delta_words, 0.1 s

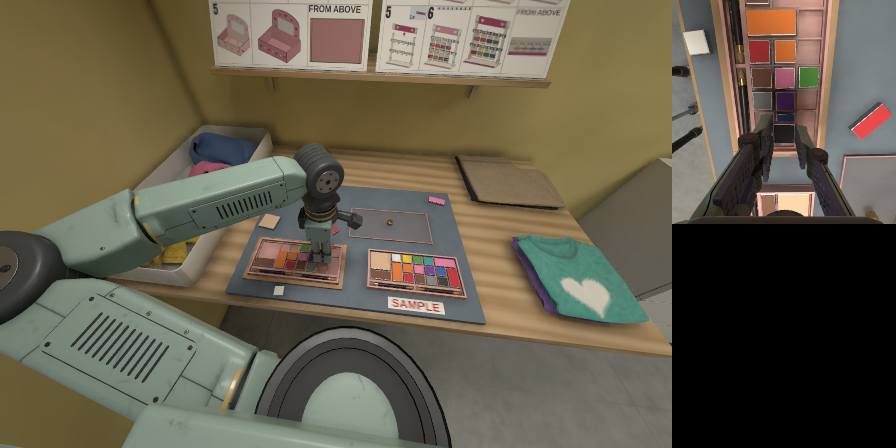R -31 473 315, 0 100 1, 13 -1 99, 23. Base. Camera 1344, 0 76 65, 100 0 0

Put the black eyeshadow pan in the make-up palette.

R left 5 down 4 near 20 tipnear 1 ccw 1 close 23 B500500500
